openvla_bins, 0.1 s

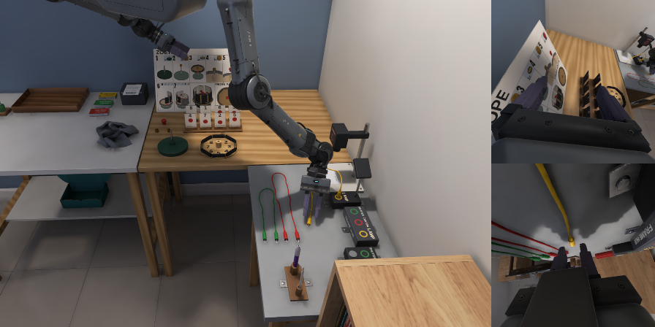R 218 167 1190, -16 98 -8, 98 15 -16, 27. L -273 -500 1606, 84 44 31, 3 54 -84, 94. Base. Camera 897, 2 -79 -62

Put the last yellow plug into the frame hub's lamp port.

128 131 130 128 128 128 74 128 128 128 128 128 128 255 128 128 128
